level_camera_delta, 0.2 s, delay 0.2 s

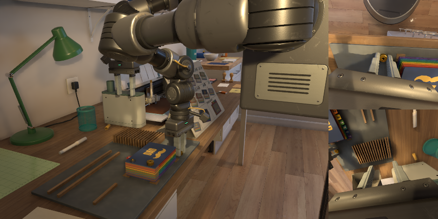R -153 221 975, 0 100 0, -90 0 43, 50. L 46 398 820, 0 100 0, -58 0 -81, 20. Base. Camera 422, -1 29 96, 100 2 0

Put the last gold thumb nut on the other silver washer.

R500500500 L499460499500499500492 B500500500
